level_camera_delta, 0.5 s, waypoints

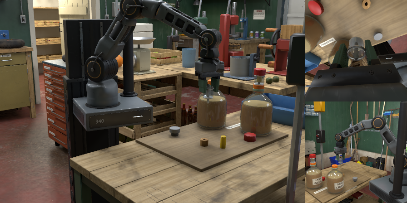R 213 284 1307, 1 100 0, -92 0 -40, 41. Camera 497, 0 25 97, 100 0 0

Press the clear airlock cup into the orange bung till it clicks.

R538417641500500500490
